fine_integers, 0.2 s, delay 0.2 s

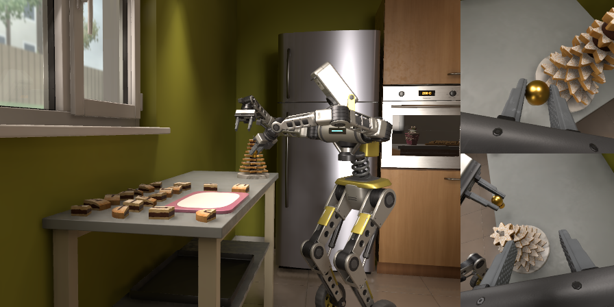R 437 -377 1079, 51 44 -74, 65 -76 0, 60. L 500 -183 961, 12 -76 -65, -99 -15 0, 30. Base. Camera 1834 1615 1072, -55 -83 -5, -83 55 1
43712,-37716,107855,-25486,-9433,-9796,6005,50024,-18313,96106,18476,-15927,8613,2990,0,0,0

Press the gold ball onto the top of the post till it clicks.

44990,-41904,104691,-25525,-9421,-9811,6005,45552,-21378,103595,17359,-16725,8125,2051,6,0,0
